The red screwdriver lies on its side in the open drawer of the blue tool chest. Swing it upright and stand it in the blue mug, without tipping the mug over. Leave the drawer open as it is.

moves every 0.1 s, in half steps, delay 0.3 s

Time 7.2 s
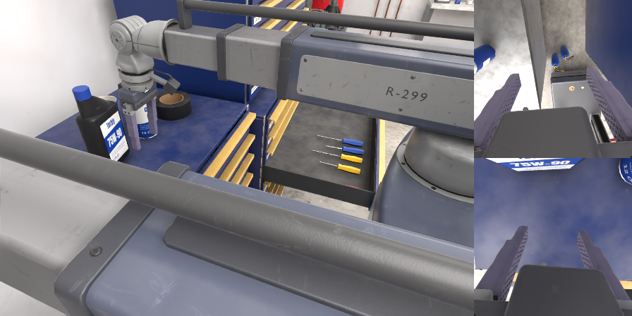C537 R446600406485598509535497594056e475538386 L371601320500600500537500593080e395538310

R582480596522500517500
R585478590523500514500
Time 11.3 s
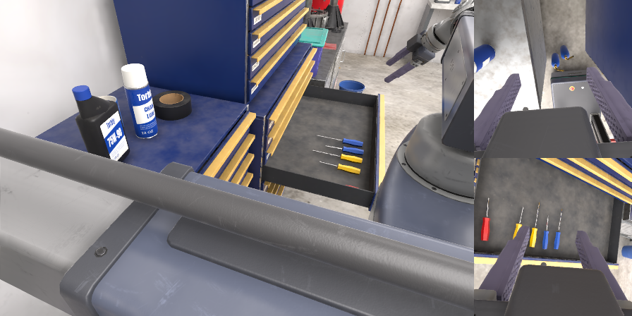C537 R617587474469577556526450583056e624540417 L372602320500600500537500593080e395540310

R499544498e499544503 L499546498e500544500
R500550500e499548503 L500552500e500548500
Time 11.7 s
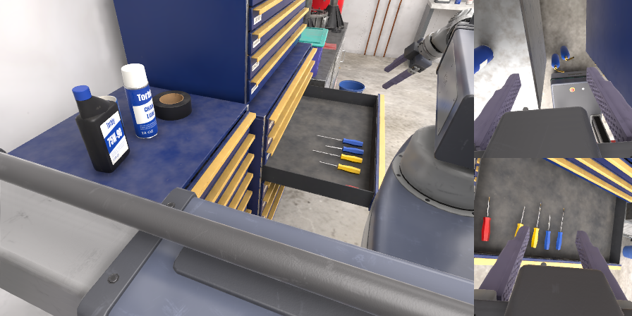C537 R617594474469577556526450583056e624547417 L372608320500600500537500593080e395547310

R497556499503500501500e497548503 L499562498e500548500
R499554498e498548501 L497562499e500548500
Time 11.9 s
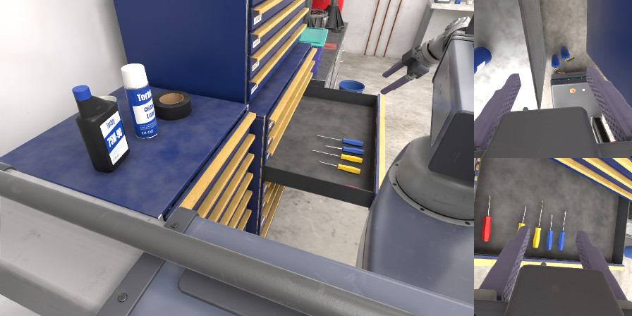C537 R617599475469577556526451583056e624552418 L372613320500600500537500593080e395552310

R501552497e500548500 L497560499e500548500
R499554498e500548500 L499562498e500548500
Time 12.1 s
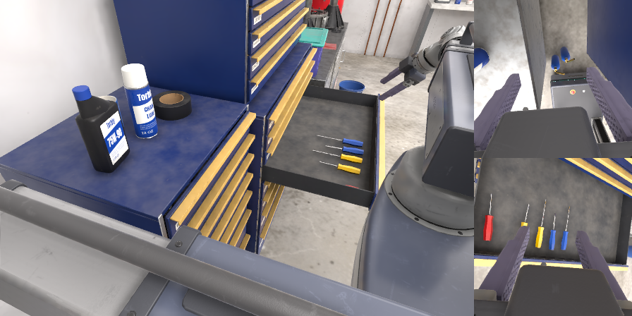C537 R617605475469578555526451583056e624557418 L372618320500600500537500593080e395557310

R499554498e499548503 L499562498e502548499
R499554498e499548503 L499560498e500548500
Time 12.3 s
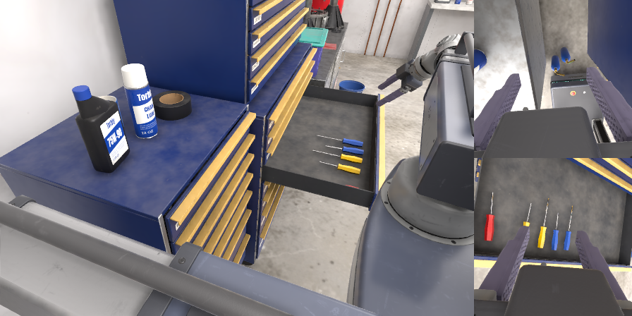C537 R617610475469578555526451583056e624562418 L372623320500600500537500593080e395562310

R499552498e501548502 L499560498e500548500
R499552498e501548502 L499560498e500548500
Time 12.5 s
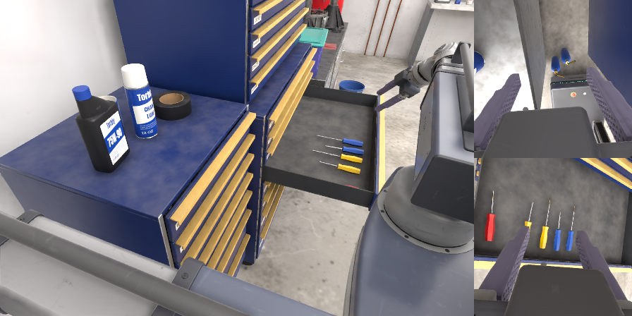C537 R617615474469578555526451583056e624567418 L372629320500600500537500593080e395567310

R500554500e499548503 L499560498e500548500
R500554500e499548503 L499562498e500548500
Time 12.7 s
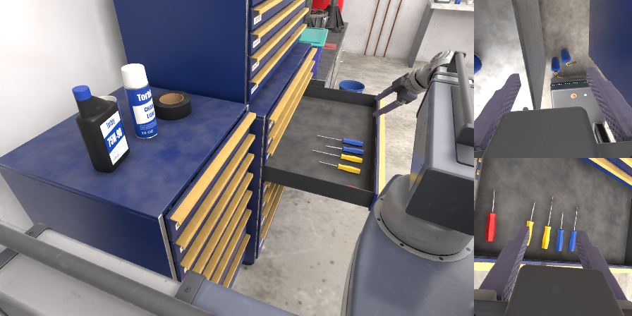C537 R617620474469578555526451583056e624572418 L372634320500600500537500593080e395572310

R499556498e499548503 L500562500e500548500
R499552498e500548500 L500560500e500548500
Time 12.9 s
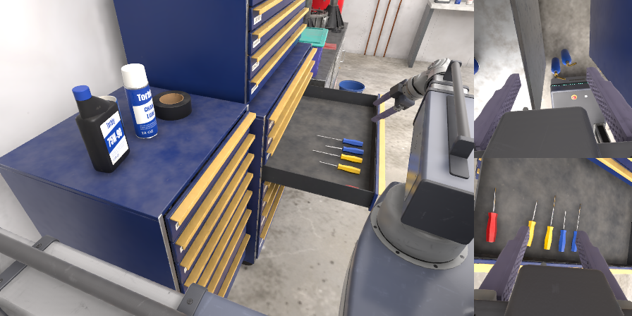C537 R617625474469578555526451583056e624577418 L372638320500600500537500593080e395577310

R499552498e500548500 L500560500e500548500
R499554498e501548502 L499560498e500548500
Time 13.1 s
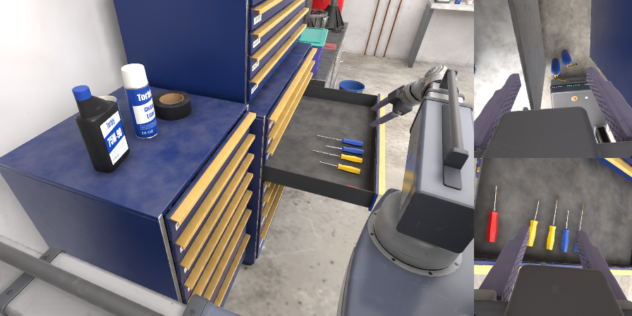C537 R617631475470578555526451583056e624582418 L372645320500600500537500593080e395582310

R499556498e499548503 L499562498e500548500
R499556498e499548503 L499562498e500548500
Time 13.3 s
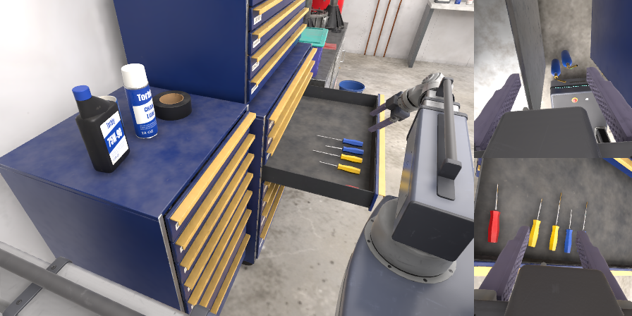C537 R617635474469578555526451583056e624587418 L372648320500600500537500593080e395587310

R500554500e499548503 L499562498e500548500
R500554500e501548502 L499562498e500548500
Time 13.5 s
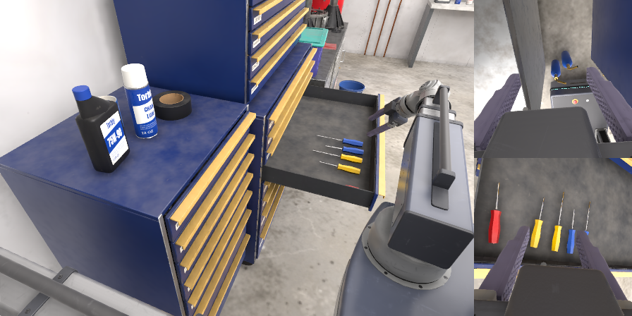C537 R617640474469578555526451583056e624592418 L372653320500600500537500593080e395592310

R500554500e501548502 L499562498e500548500
R499554498e500548500 L499560498e500548500
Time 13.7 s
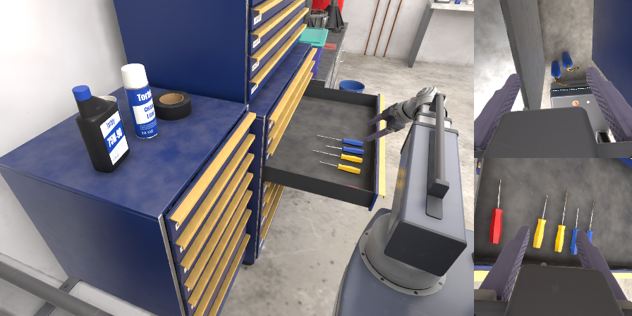C537 R617645474470578555526451583056e624597418 L372658320500600500537500593080e395597310

R499552498e500548500 L500560500e500548500
R499552498e500548500 L500560500e500548500
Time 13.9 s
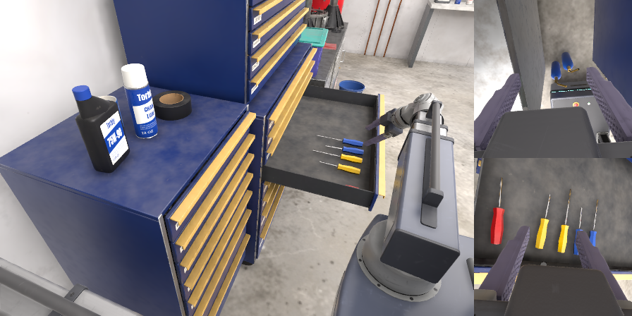C537 R617651475470578555526451583056e624602418 L372665320500600500537500593080e395602310

R499554498e498548501 L500562500e500548500
R499554498e499548503 L499560498e500548500
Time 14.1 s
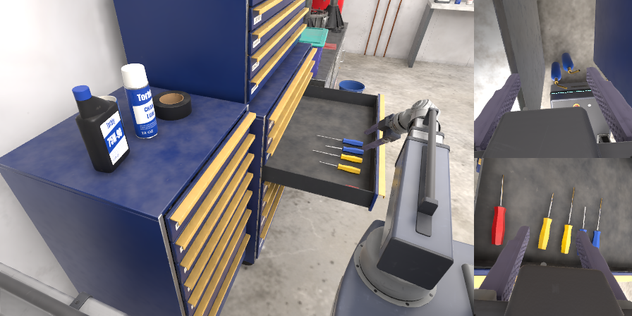C537 R617655474469578555526451583056e624607418 L372669320500600500537500593080e395607310

R499552498e500548500 L499560498e500548500
R500552500e501548502 L499560498e500548500
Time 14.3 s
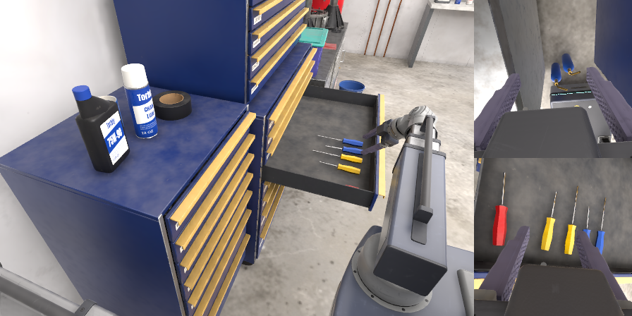C537 R617661474469578555526451583056e624612418 L372675320500600500537500593080e395612310

R500554500e499548503 L499560498e500548500
R499554498e499548503 L500560500e500548500
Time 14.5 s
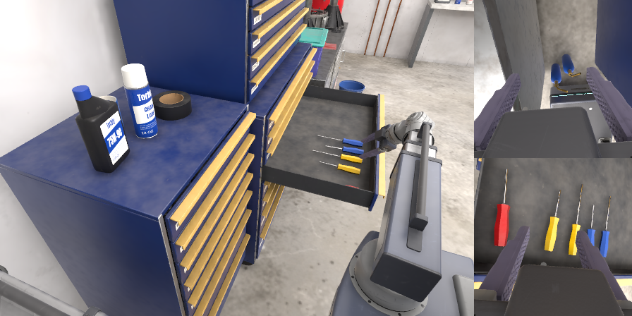C537 R617666474469578555526451583056e624617418 L372680320500600500537500593080e395617310

R499552498e498548501 L500560500e500548500
R499548498e499548498 L500556500e500548500
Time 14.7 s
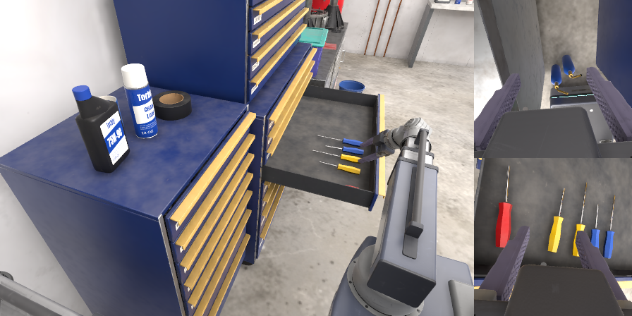C537 R617670474469577555526451583056e624622418 L372684320500600500537500593080e395622310

R500544500e501548497 L499550498e500548500
R499536498e501542497 L499542498e500542500
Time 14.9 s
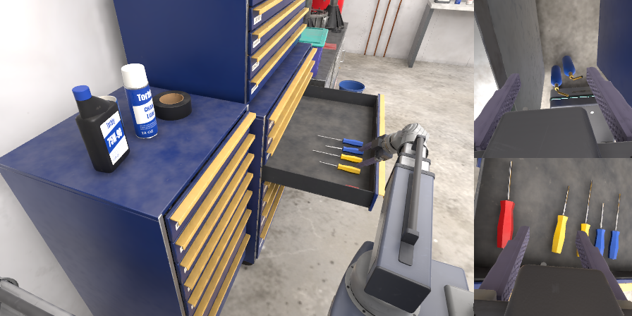C537 R617675474469578555526451583056e624627418 L372689320500600500537500593080e395627310

R499526498e501530497 L497528499e500530500
R499514498e500518500 L499516498e500518500
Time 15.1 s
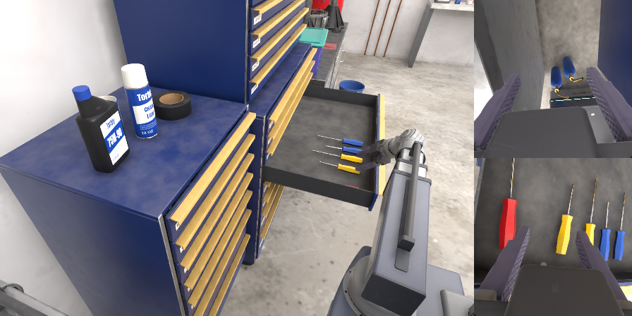C537 R617680474469577556526450583056e624632417 L372695320500600500537500593080e395632310

R500508500e500510500 L500508500e500510500
hold
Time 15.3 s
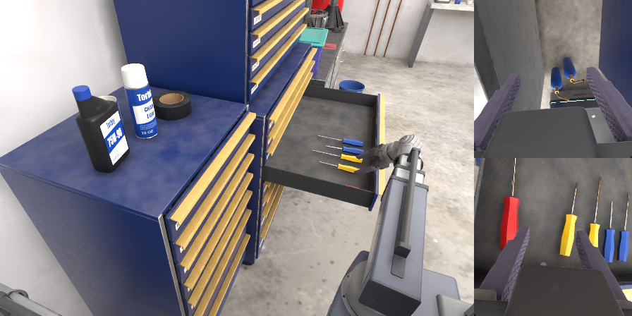C537 R617683474469576556526450582056e624636417 L372698320500600500537500593080e395636310

hold
hold
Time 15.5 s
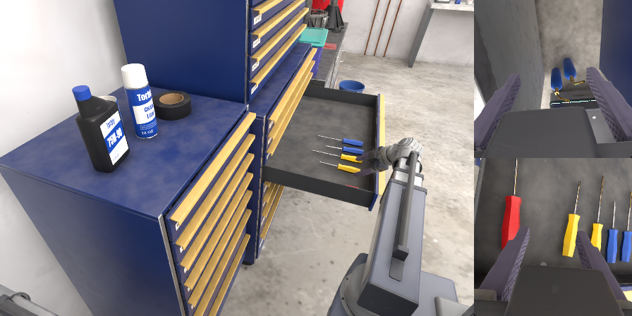C537 R617685474469576556527450582056e624637417 L372699320500600500537500593080e395637310

R492506497490500502500
R483516496481498506500
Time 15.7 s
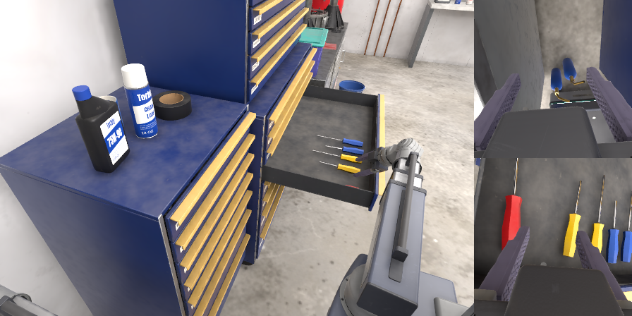C537 R617685475469576556527450582056e624637417 L372699320500600500537500593080e395637310

R479524496473498507500 L499500498
R478526494466498508500
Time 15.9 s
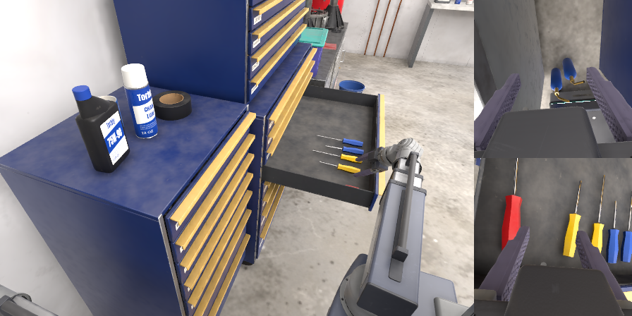C537 R616685474468577555527452583056e624637418 L372699320500600500537500593080e395637310

R477526492464500507500
R478522490464500507500
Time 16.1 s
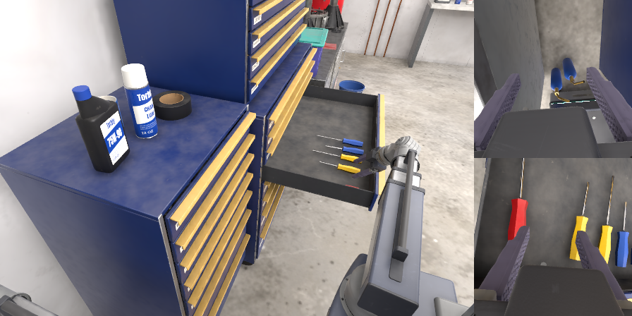C537 R614689474466582545527463589056e624637422 L372699320500600500537500593080e395637310

R482518488463502505500
R484514487464502502500
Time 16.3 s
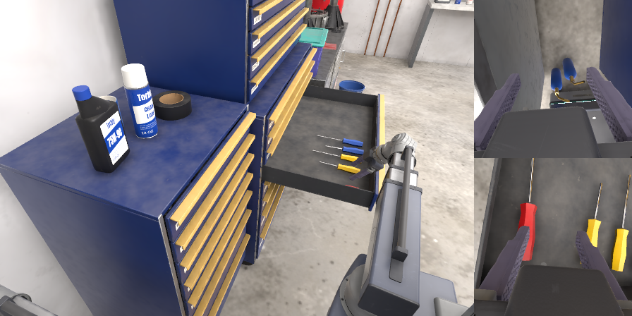C537 R612691473464586537528472592056e624637427 L372699320500600500537500593080e395637310

R487510490470502502500
R492506490478502500500
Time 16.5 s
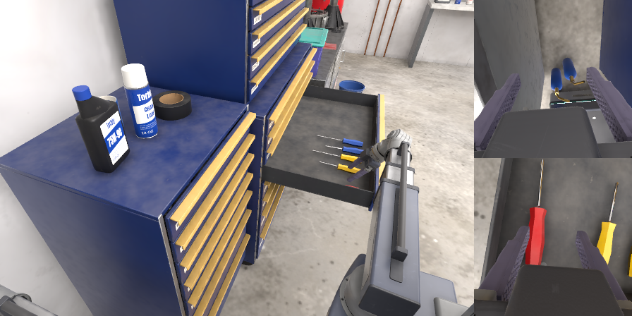C537 R610693472462590524529487595056e623637433 L372699320500600500537500593080e395637310

R495502493487502499500
hold
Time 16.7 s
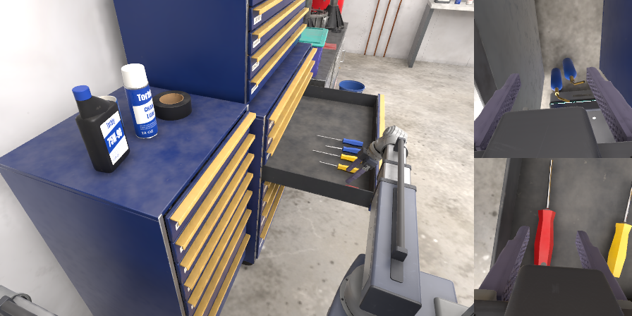C537 R609694471462591517530495595056e622637438 L372699320500600500537500593080e395637310

hold
hold
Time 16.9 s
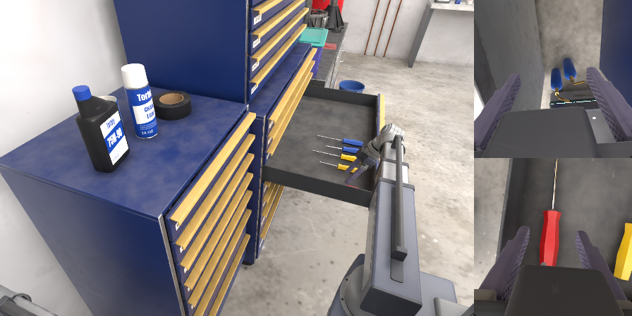C537 R608695471463592512530500595056e622637440 L372699320500600500537500593080e395637310

hold
hold
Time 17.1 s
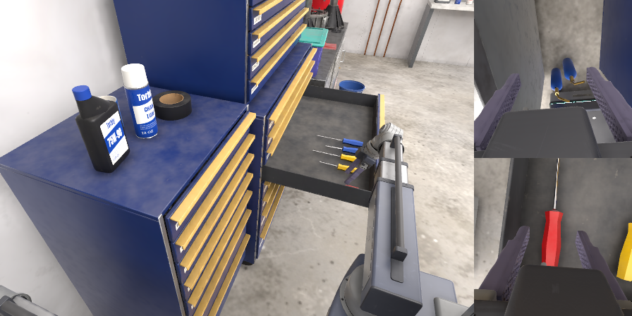C537 R608695471463592512530500595056e622637440 L372699320500600500537500593080e395637310

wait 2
R499500498 L499502498
R499514498e502516499 L499516498e500516500
R499532498e500534500 L500534500e500534500
R500550500e498546501 L500552500e500546500
R500558500e496550502 L500560500e500550500
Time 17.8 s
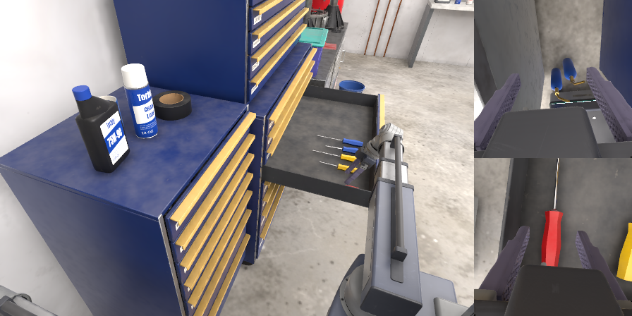C537 R608696471463592512530500595056e622638440 L372700320500600500537500593080e395638310

R500558500e496550502 L499560498e500550500
R499550498e500548500 L499554498e500548500
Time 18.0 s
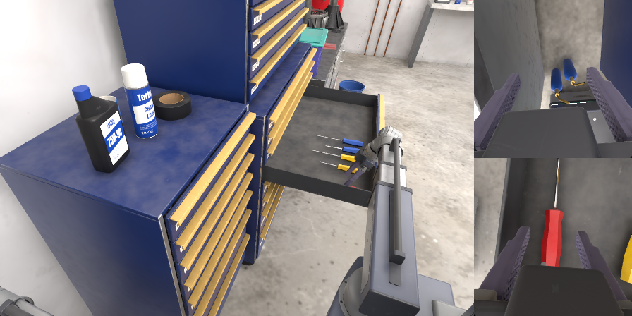C537 R608700471463592512530500595056e622642440 L372705320500600500537500593080e395642310

R499538498502500504500e506544498 L499542498e500544500
hold
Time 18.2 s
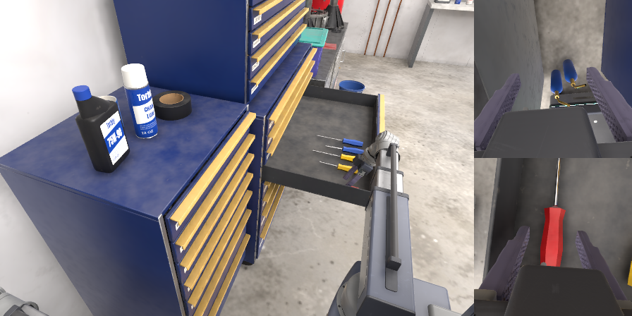C537 R608707471464593511530500595056e621648440 L372711320500600500537500593080e395648310

hold
hold
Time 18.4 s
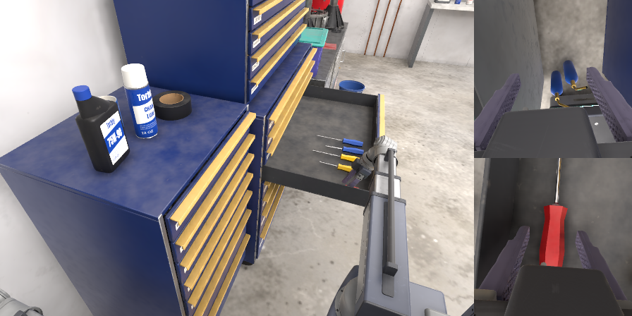C537 R608710471463592512530500595056e622652440 L372715320500600500537500593080e395652310

hold
hold
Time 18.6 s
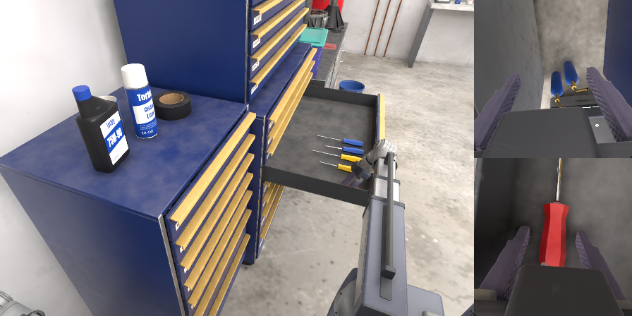C537 R608711471463592512530500595056e622653440 L372716320500600500537500593080e395653310

R499498498500500500460
R499498498500500500460
R500498500500500500460
R500498500
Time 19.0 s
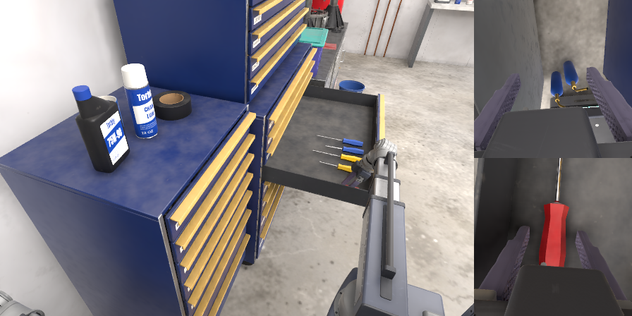C537 R608711471463592512530500595056e622653440 L372716320500600500537500593080e395653310

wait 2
R499498498500500500460
R499498498500500500460
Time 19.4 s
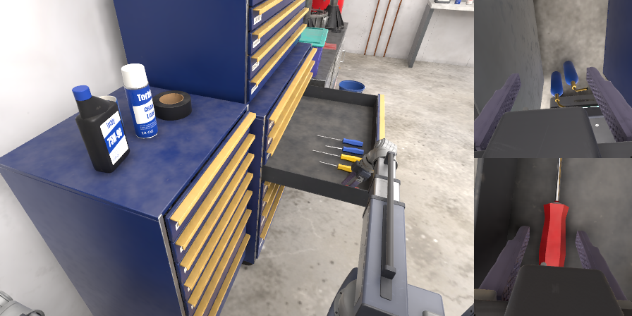C537 R608711471463592512530500595056e622653440 L372716320500600500537500593080e395653310

R499498498500500500463
hold
